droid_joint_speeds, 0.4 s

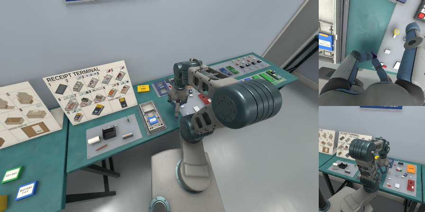R joints 6 -20 -24 141 2 61 112, 427 27 79, 4 -1 -100, -16 -99 0, 3, tips 0 -9 157, 112 0 147, 0 13 157, -112 0 147. Torso joints 477. Base. Camera 13 159 636, 59 -4 -81, -6 -100 0

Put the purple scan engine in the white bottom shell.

[-0.20, -0.77, -0.35, 0.23, 0.01, 0.11, 0.36, 1.00, 0.000, 0.000, 0.000, 0.000, 0.000, 0.000, 0.000, 0.000, 0.000, 0.000, 0.000, 0.000, 0.001, 0.000, 0.000, 0.000]
